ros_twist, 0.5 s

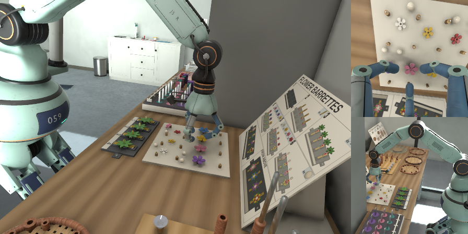R 573 -5 61, 0 0 -100, 35 94 0, 47, tips 0 -32 133, 27 16 133, -27 16 132. Base. Camera 626 -591 383, -19 89 -41, 97 25 8

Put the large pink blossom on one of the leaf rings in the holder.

twist: {linear: {x: 0.021, y: 0.005, z: -0.021}, angular: {x: 0.00, y: 0.00, z: 0.00}}
gripper: {position: 0.047}
thumb: {thumb_x: 0.000, thumb_y: 0.000, thumb_z: 0.000}
index: {index_x: 0.002, index_y: 0.000, index_z: 0.000}
middle: {middle_x: 0.000, middle_y: 0.000, middle_z: 0.000}
cmd_vel: {linear: {x: 0.000, y: 0.000}, angular: {z: 0.000}}
